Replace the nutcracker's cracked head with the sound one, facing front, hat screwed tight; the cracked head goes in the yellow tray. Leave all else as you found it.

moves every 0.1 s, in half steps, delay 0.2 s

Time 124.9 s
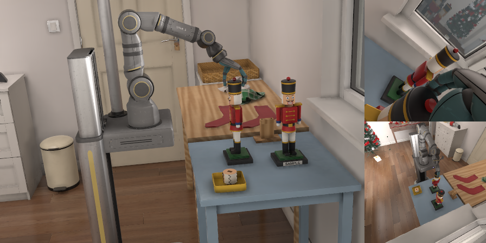C519 R542622718499600500599501487061t512502604i518576606m503576605e443550709

R501500497501396502500
R502500499500392500500
R502498499502384499500
R502498499501376497500
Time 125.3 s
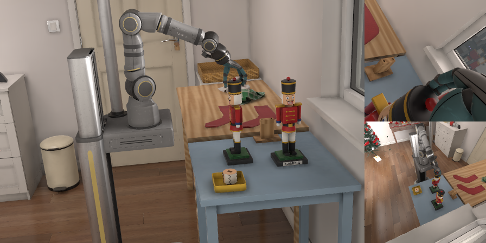C519 R542622717498600499585502553061t512502604i518576606m503576605e448550705

R504498500502370499500e624526567
R504498498502368499500
R502500499503368501500
R499502498503368501500
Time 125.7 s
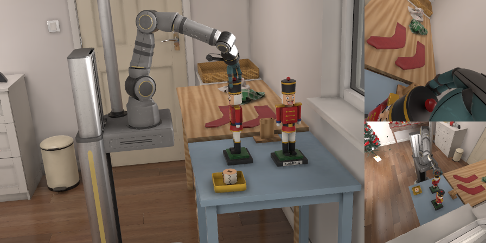C519 R542621717500600499525501597061t512502604i518576606m503576605e467554715

R499502498501370502500
R499500498501378502500
R499500498501414502500
R499500498501456502500
